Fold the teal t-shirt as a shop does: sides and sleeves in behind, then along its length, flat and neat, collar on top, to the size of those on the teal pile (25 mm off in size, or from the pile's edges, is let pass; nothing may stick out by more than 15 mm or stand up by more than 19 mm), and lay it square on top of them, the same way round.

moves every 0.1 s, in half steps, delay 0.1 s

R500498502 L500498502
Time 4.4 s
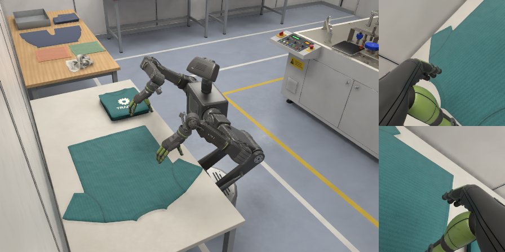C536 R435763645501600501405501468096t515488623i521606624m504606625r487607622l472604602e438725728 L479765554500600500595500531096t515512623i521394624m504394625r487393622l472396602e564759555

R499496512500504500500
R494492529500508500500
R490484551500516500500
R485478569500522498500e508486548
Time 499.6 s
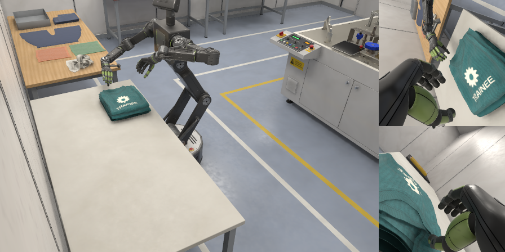C536 R359791781506572431536434434050t515514624i521580625m504579625r488580622l473582609e379761895 L429743727450583474546500411050t515485624i521421625m504421625r488420621l472418609e536704713

hold
hold
R500498502
hold
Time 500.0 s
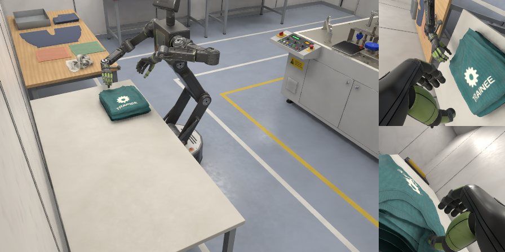C536 R359793780508571430534432435050t515514624i521580625m504579625r488580622l473582609e379763893 L429743727450582474546500411050t515485624i521421625m504421625r488420621l472418609e536704713

R502502500
R502504500
R504508500
R504512498
R504514496
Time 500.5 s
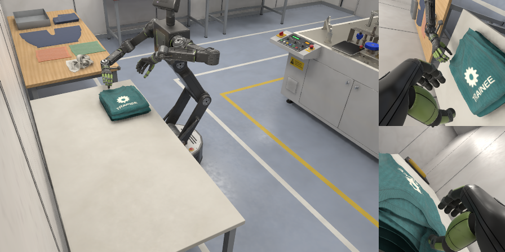C536 R360794780508571430534432435050t515514624i521580625m504579625r488580622l473582609e380763893 L429743727450582474546500411050t515485624i521421625m504421625r488420621l472418609e536704713

R502514498
R502514500498498498500
R502512500
R502512500500500500500
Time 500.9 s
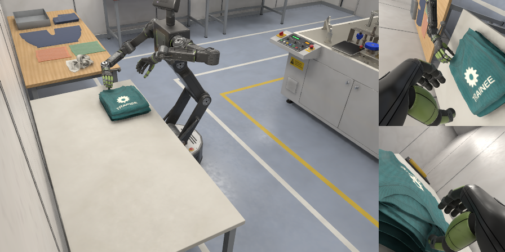C536 R360798779509571430534432436050t515514624i521580625m504579625r488580622l473582609e381765891 L429743727450582474546500411050t515485624i521421625m504421625r488420621l472418609e536704713

R502512498
R504508494
R507502489
R507498487
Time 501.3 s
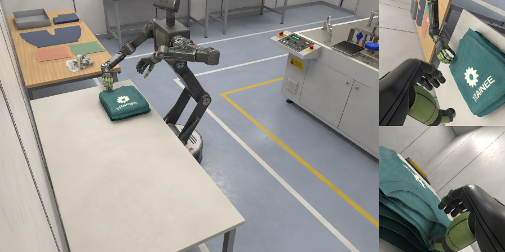C536 R361800777509571430534432436050t515514624i521580625m504579625r488580622l473582609e381766889 L429743727450582474546500411050t515485624i521421625m504421625r488420621l472418609e536704713

R507498487
R507498487
R507498487
R509498487
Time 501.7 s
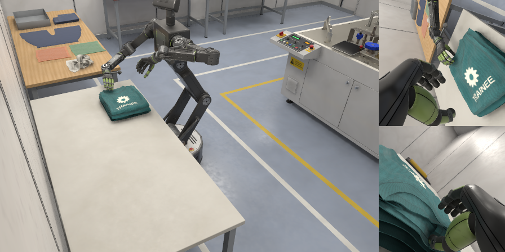C536 R362801774509571430534432435050t515514624i521580625m504579625r488580622l473582609e381767887 L429743727450583474546500411050t515485624i521421625m504421625r488420621l472418609e536704713

R509498487
R507498489t500501501
R504498494
R502498498
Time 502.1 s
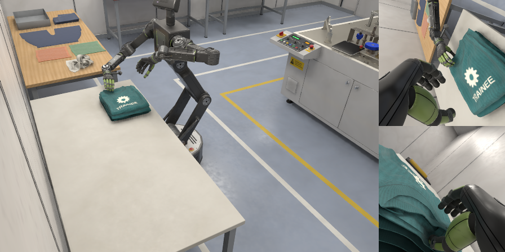C536 R363800771509571430534432435051t515514624i521580625m504579625r488580622l473582609e381767885 L429743727450582474546500411050t515485624i521421625m504421625r488420621l472418609e536704713

hold
hold
hold
Rt501501499
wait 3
R502496502
R502490502t500499500
R500484504
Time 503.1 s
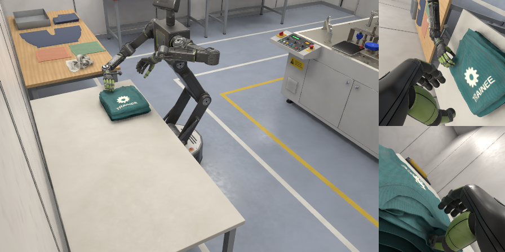C536 R364800771509571430534432435050t515515624i521580625m504579625r488580622l473582609e381767884 L429743727450582474546500411050t515485624i521421625m504421625r488420621l472418609e536704713

R498482506e501500508
R495486512500502502500
R491490517
R489492517
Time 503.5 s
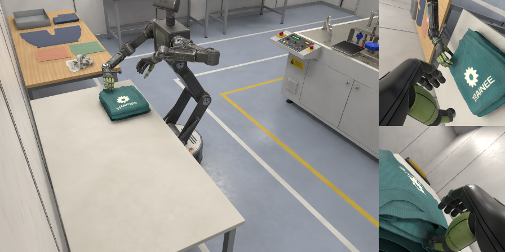C536 R363797772508571430534432435050t515514624i521580625m504579625r488580622l473582609e381767886 L429743727450583474546500411050t515485624i521421625m504421625r488420621l472418609e536705713

R489492517
R489494515
R489494515
R487494515
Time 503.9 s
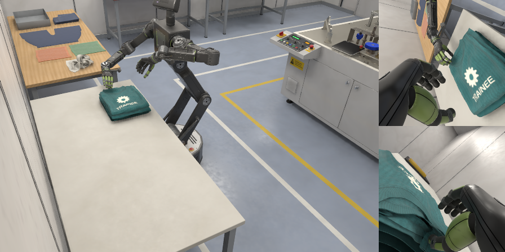C536 R361796775508571430534432435050t515514624i521580625m504579625r488580622l473582609e380765888 L429743727450582474546500411050t515485624i521421625m504421625r488420621l472418609e536705713

R487494515
R487496515
R487496515
R487496515
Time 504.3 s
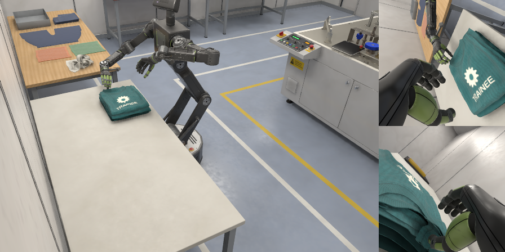C536 R358796778508571430534432435050t515514624i521580625m504579625r488580622l473582609e380765890 L429743727450582474546500411050t515485624i521421625m504421625r488420621l472418609e536705713

R487496515
R491496513
R495496508
R496496506
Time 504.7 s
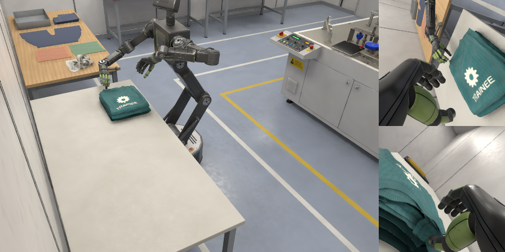C536 R355795780508571430534432435050t515514624i521580625m504579625r488580622l473582609e379764891 L429743727450583474546500411050t515485624i521421625m504421625r488420621l472418609e536705713

hold
hold
hold
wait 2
R503486508500500504500t500488500i500512500m500512500r500512500l500511499
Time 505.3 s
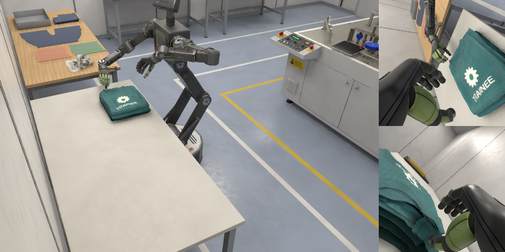C536 R354795781508571430534432435050t515514624i521580625m504579625r488580622l473582609e379764891 L429743727450583474546500411050t515485624i521421625m504421625r488420621l472418609e536705713

R501470516503502510500t500478500i500523500m500524500r500520500l499520495
R500452524505504518500t500477499i500521500m500524500r500522500l499518493
R498442528508504521500t500485498l500511495
R496438530510502521500i500505499r500508499
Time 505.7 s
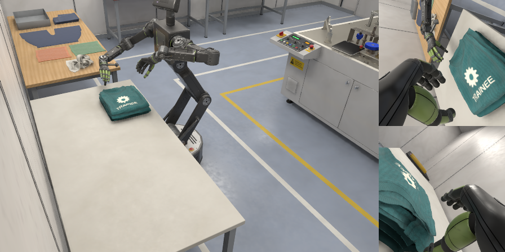C536 R354788784500573432539438432096t515491624i521603625m504603626r488601622l472600604e378760896 L429743727450583474546500411050t515485624i521421625m504421625r488420621l472418609e536705713

R494436531510502521500
R492436529510502521500
R490438529510500521500
R488438529510500521500
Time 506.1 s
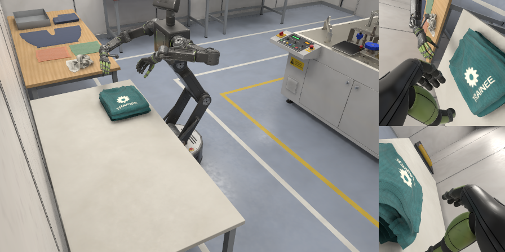C536 R351774791486577438547450427096t515488623i521606624m504606625r488606621l472604602e374747905 L429743727450583474546500411050t515485624i521421625m504421625r488420621l472418609e536705713

R488440527510500521500
R490450521507500517500
R493466515505500512500
R497482510
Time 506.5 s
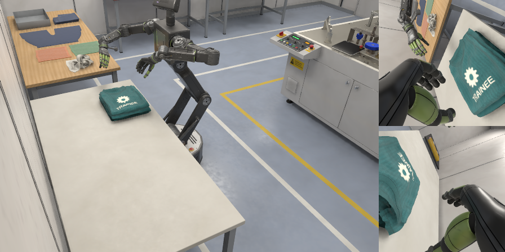C536 R348763796475578443554462425096t515488623i521606624m504606625r488606621l472604602e372737910 L429743727450582474546500411050t515485624i521421625m504421625r488420621l472418609e536705713

R498492504
hold
hold
hold
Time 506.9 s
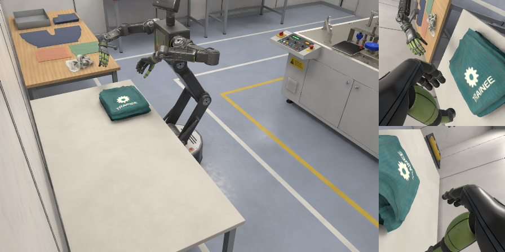C536 R347762796474578443554463424096t515488623i521606624m504606625r488606621l472604602e372736911 L429743727450583474546500411050t515485624i521421625m504421625r488420621l472418609e536705713

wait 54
R516504505504500498500
R533512508506498496500
R549520512509498491500
R561528513513498487500
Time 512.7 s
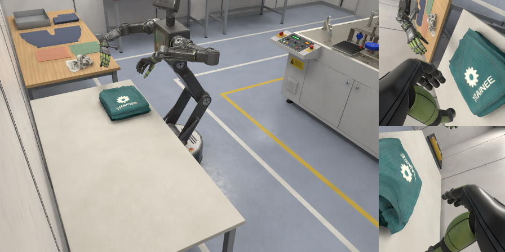C536 R351763797476580445554464424096t515488623i521606624m504606625r488606621l472604602e372735911 L429743727450583474546500411050t515485624i521421625m504421625r488420621l472418609e536705713

R567530513515498487500
R567532513515498487500
R565532513515498485500
R563534513517498483500
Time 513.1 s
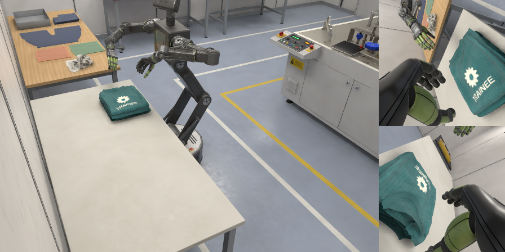C536 R365771800484587454552467421096t515488623i521606624m504606625r488606621l472604602e373734914 L429743727450582474546500411050t515485624i521421625m504421625r488420621l472418609e536705713

R561536513519496483500
R557538510521496480500
R547540506521498480500
R536544503521498482500
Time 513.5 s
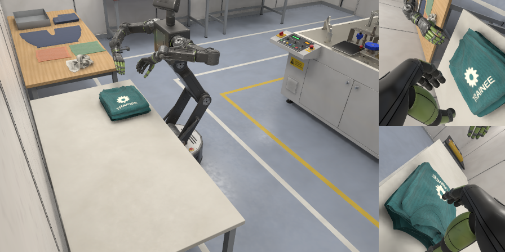C536 R379779803497594467549472418096t515488623i521606624m504606625r488606621l472604602e373735913 L429743727450582474546500411050t515485624i521421625m504421625r488420621l472418609e536705713

R530556502517498485500
R526562502515500487500
R518554503511502489500
R510540501509502491500
